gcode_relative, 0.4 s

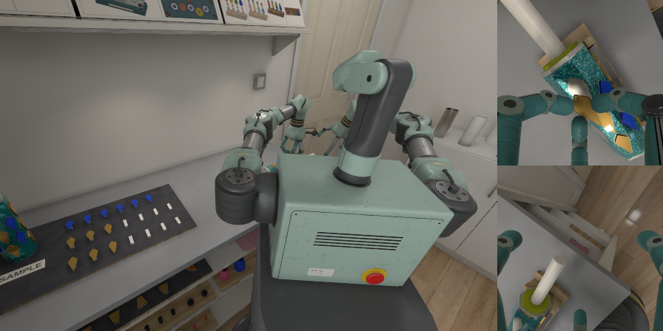R 726 -211 136, 29 24 -93, -71 -59 -38, 138, tips 0 -77 146, 66 38 147, -66 38 147. L 626 -6 127, -1 0 -100, -84 -54 0, 19, tips 0 21 133, 14 -8 132, -13 -8 133. Base. Camera -335 196 659, 84 0 -54, 3 -100 5

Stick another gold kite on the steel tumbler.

T1 G91 G1 X-0.1 Y0.5 Z0.1 A0.0 B0.0 C0.0 S138.3
T2 G91 G1 X1.7 Y-2.3 Z-0.8 A-0.1 B0.0 C-0.3 S4.4
